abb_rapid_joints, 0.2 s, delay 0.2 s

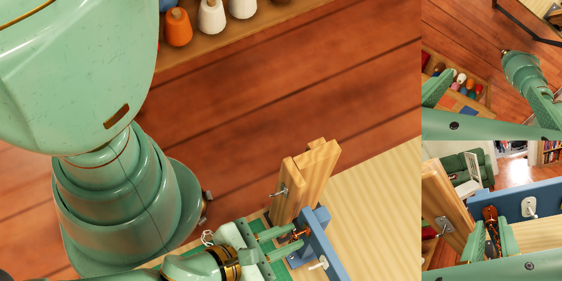R joints 54 27 -69 87 -92 29 -48, 525 43 240, 32 88 -34, 94 -34 -1, 20. L joints 20 111 -4 122 151 -113 65, 291 422 422, 0 0 -100, 0 -100 0, 110. Torso joints 497. Base. Camera 629 -251 1306, -28 28 -92, 72 69 -1
T_ROB_R: MoveAbsJ [54.4,27.1,-69.3,87.0,-92.0,29.1,-48.0], vmax, fine, tool0;
T_ROB_R: g_MoveTo 20.1;
T_ROB_L: MoveAbsJ [19.8,110.5,-3.7,121.8,151.4,-112.6,65.2], vmax, fine, tool0;
T_ROB_L: g_MoveTo 110.0;
Set_torso [496.6];
Set_base [0.0,0.0,0.0];

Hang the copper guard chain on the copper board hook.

T_ROB_R: MoveAbsJ [53.9,24.9,-69.3,84.3,-91.5,28.7,-49.7], vmax, fine, tool0;
T_ROB_R: g_MoveTo 0.0;
Set_base [0.1,0.1,0.0];
